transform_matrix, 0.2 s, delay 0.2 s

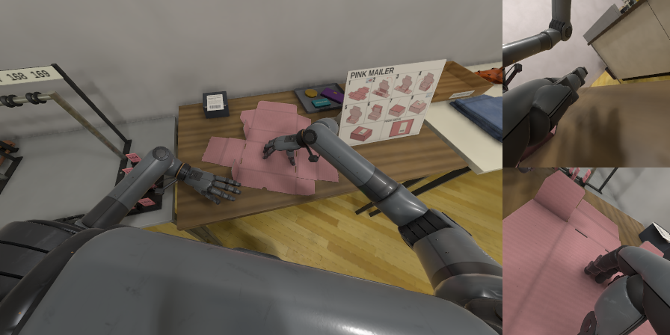R 533 -20 795, 1 5 -100, 13 99 5, 96, tips 17 -15 121, 29 106 123, 6 107 125, -18 107 121. L 330 190 773, -4 -44 -90, 6 90 -44, 26, tips 58 -103 74, 33 -139 101, 6 -153 101, -22 -145 97. Base. Head 12 58. Camera 112 13 1370, 52 11 -85, 20 -98 0
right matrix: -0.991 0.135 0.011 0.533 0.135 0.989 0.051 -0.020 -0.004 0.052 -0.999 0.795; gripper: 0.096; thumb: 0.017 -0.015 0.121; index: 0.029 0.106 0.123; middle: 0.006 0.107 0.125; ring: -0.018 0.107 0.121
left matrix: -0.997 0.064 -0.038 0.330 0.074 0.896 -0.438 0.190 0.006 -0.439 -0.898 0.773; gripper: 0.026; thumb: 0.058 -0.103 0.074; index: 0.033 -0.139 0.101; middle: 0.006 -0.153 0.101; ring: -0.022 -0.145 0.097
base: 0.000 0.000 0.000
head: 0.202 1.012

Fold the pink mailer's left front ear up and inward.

right matrix: -0.991 0.131 -0.011 0.531 0.130 0.990 0.062 -0.019 0.019 0.061 -0.998 0.774; gripper: 0.090; thumb: 0.018 0.017 0.126; index: 0.029 0.106 0.124; middle: 0.006 0.095 0.126
left matrix: -0.996 0.056 -0.063 0.355 0.078 0.891 -0.448 0.188 0.031 -0.451 -0.892 0.749; index: 0.033 -0.141 0.097; middle: 0.006 -0.152 0.102; ring: -0.022 -0.144 0.097
